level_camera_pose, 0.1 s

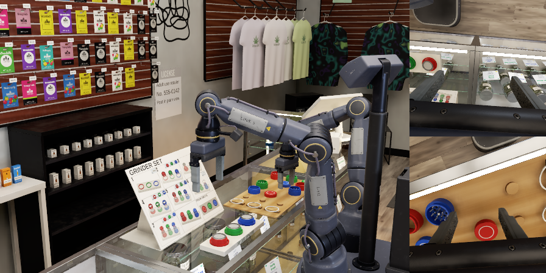R 352 670 1921, -1 100 0, -72 -1 -69, 68. L 8 424 1240, 0 100 0, -55 0 -83, 110. Base. Camera 748, 0 23 97, 100 0 0
R588667730499600500428499431068 L502606560500600500445500417110 B500500500

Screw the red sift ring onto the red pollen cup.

R598669745500600500424499435068
